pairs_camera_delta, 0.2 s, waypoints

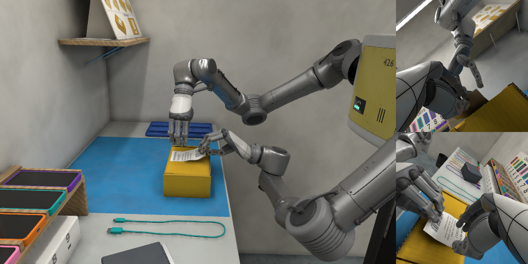R -47 26 929, -3 94 35, -17 33 -93, 26, tips 15 30 134, 25 72 136, 6 72 135, -11 73 131. L 17 57 913, -93 34 15, 37 90 23, 0, tips 18 -45 133, 24 -57 134, 7 -56 134, -11 -51 129. Base. Camera 1316, 3 -94 -34

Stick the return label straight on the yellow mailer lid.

R: position x=+3 y=+22 z=-14 rotation rx=-0.1 ry=-3.4 rz=-0.8 grip=+1 thumb thumb_x=-1 thumb_y=+0 thumb_z=+0 index index_x=+0 index_y=+0 index_z=+0 middle middle_x=+0 middle_y=+0 middle_z=+0 ring ring_x=+0 ring_y=+0 ring_z=+0 | L: position x=+0 y=+0 z=+0 thumb thumb_x=-5 thumb_y=-21 thumb_z=-9 index index_x=-2 index_y=+13 index_z=-6 middle middle_x=-1 middle_y=+10 middle_z=-6 ring ring_x=+0 ring_y=-1 ring_z=+1 | base forward=+0 left=+0 turn_left=+0.0
